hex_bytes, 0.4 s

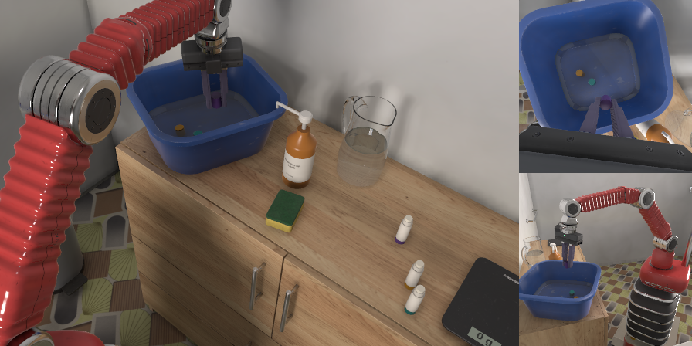R -58 755 993, 5 99 12, 99 -7 12, 24. Camera 931, 4 71 71, 100 -6 0

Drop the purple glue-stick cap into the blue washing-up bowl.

961790BB280381F809FF3
